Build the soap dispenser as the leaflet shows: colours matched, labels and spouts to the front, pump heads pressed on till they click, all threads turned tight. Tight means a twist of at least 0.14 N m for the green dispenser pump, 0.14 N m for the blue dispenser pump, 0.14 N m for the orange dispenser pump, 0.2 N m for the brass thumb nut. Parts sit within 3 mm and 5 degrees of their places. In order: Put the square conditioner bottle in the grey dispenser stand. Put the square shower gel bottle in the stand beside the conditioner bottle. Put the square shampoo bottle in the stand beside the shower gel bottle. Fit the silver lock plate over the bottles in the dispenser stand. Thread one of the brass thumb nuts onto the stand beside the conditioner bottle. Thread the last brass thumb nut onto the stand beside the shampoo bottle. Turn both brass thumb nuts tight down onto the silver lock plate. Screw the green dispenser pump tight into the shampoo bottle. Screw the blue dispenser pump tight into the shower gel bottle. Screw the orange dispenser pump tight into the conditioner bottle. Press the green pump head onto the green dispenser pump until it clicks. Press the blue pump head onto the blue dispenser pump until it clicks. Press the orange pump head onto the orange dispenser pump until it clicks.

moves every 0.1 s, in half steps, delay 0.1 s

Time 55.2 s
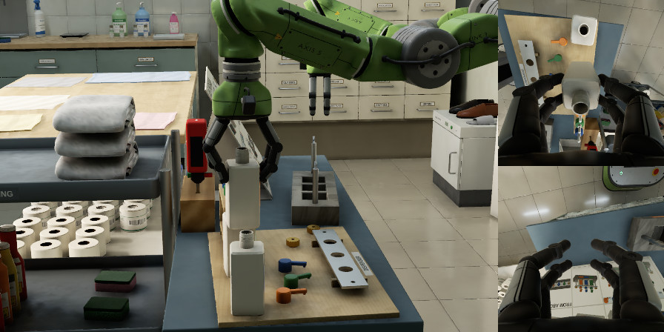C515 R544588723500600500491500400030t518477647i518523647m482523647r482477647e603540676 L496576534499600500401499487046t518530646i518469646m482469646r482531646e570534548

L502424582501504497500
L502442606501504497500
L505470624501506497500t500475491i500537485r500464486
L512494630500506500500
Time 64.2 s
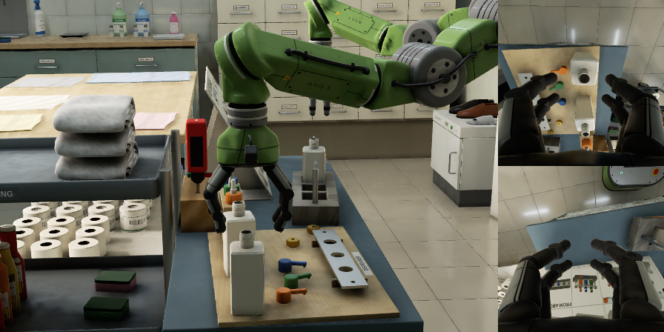C515 R544588723500600500491500400030t518477647i518523647m482523647r482477647e603540675 L499593513501600501400501496072t518544646i518456647m482456646r482544646e570540540

hold
hold
hold
hold
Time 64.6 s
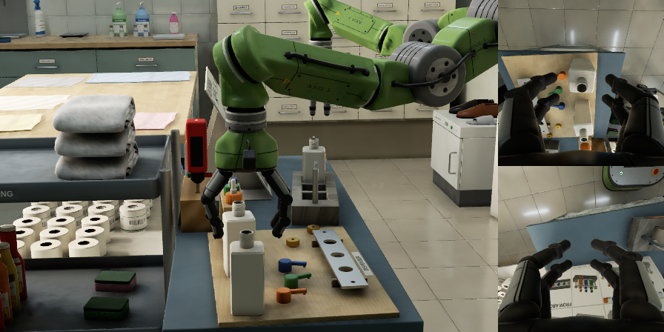C515 R544588723500600500491500400030t518477647i518523647m482523647r482477647e603540675 L498593511500600500400500496072t518544646i518456647m482456646r482544646e570540539

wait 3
L503498501
L502498504
L502498504
hold
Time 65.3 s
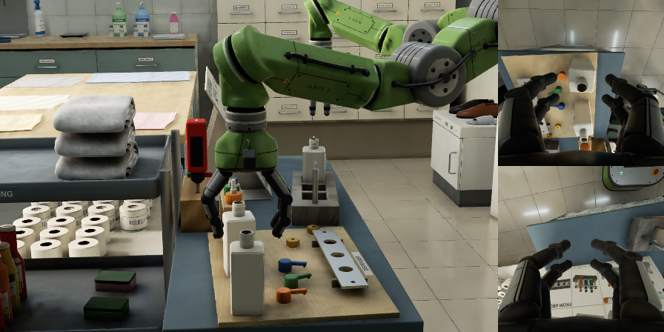C515 R544588723500600500491500400030t518477647i518523647m482523647r482477647e603540675 L498593511500600500400500496072t518544646i518456647m482456646r482544646e570540539

hold
L501516502500502500500
L502536504500504500500
L502544504500504500500
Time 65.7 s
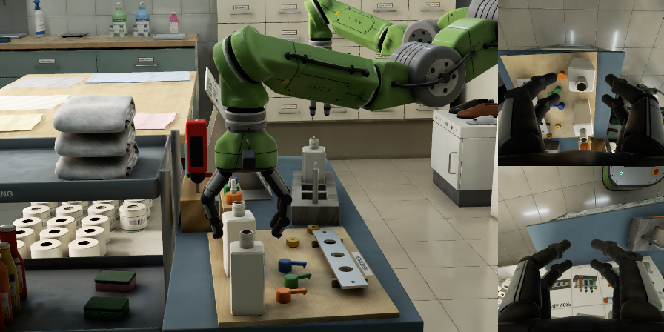C515 R544588723500600500491500400030t518477647i518523647m482523647r482477647e603540675 L498594512500600500400500496072t518544646i518456647m482456646r482544646e570541539

L501540502
L501536502
L503530501
L502516499
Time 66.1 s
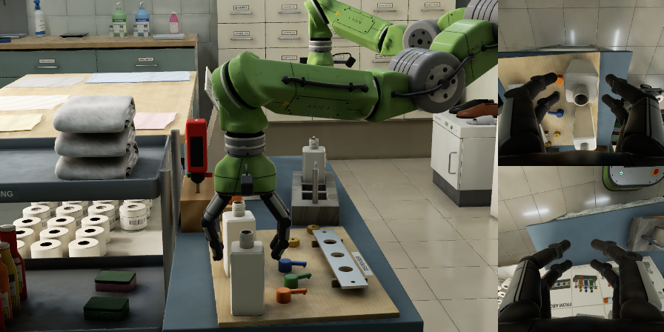C515 R544588723500600500491500400030t518477647i518523647m482523647r482477647e603540675 L498603512500600500400500498072t518544646i518456647m482456646r482544646e570543540

L502504499
hold
hold
Lt500497500i500503500m500503500r500497500
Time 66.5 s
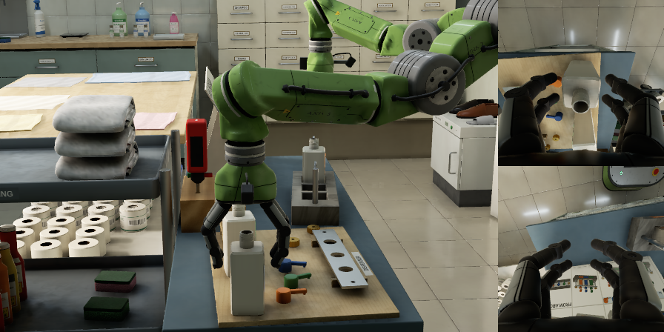C515 R544588723500600500491500400030t518477647i518523647m482523647r482477647e603540675 L498606512500600500400500498072t518544646i518456647m482456646r482544646e570544540

Lt500491500i500508500m500509500r500491500
Lt500488500i500512500m500512500r500488500
Lt500488500i500512500m500512500r500488500
Lt500498500i500504500m500504500r500496500
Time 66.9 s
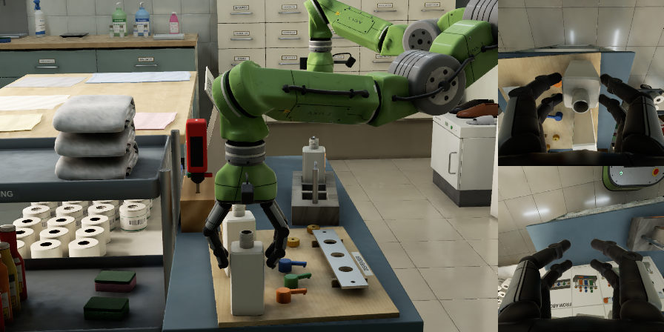C515 R544588723500600500491500400030t518477647i518523647m482523647r482477647e603540675 L498606512500600500400500498053t518534646i518465647m482466647r482534647e570544540

Lt500489497i500517496m500517496r500483496
Lt500478493i500532489m500532489r500469489
Lt500471489i500540483m500540483r500460483
L503494501t500472490i500539484
L508472508500502500500
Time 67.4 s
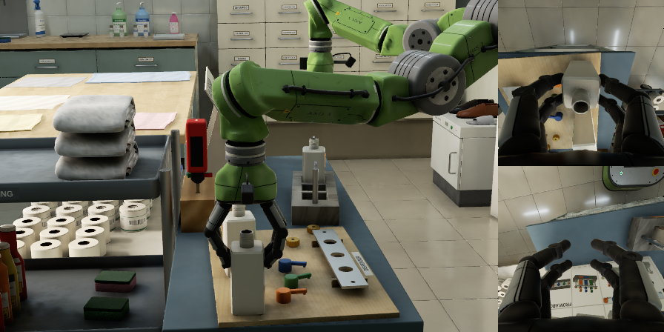C515 R544588723500600500491500400030t518477647i518523647m482523647r482477647e603540675 L498606512500600500400500498046t518530646i518469646m482469646r482531646e570544540

L513448521
L529442548
L546448578
L558456599499502498500
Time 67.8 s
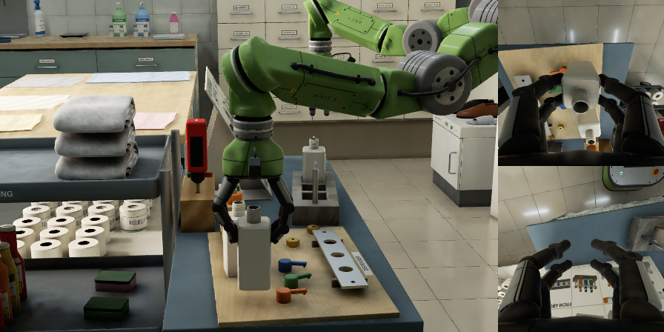C515 R544588723500600500491500400030t518477647i518523647m482523647r482477647e603540675 L502597519500600500400500499046t518530646i518469646m482469646r482531646e574544542

L561460607
L561466609501502497500
L561468609
L561468607501502497500
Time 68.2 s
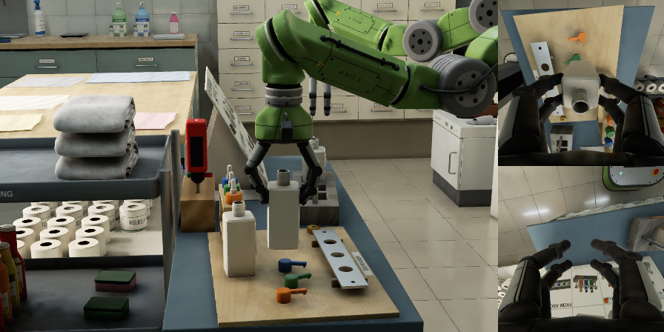C515 R544588723500600500491500400030t518477647i518523647m482523647r482477647e603540676 L514588541499600499400499500045t518530646i518469646m482469646r482530646e586547552

L561466609502504499500
L561466609
L561466609503502497500
L561466609
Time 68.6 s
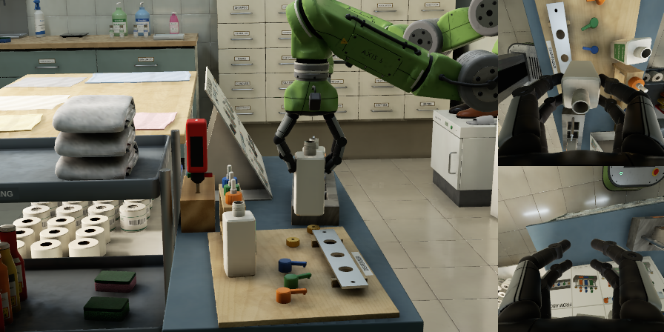C515 R544588723500600500491500400030t518477647i518523647m482523647r482477647e603540676 L527581564499600499400499502045t518530646i518469646m482469646r482530646e599546559

L560466609501502497500
L554468612
L549472614502502499500
L539476618
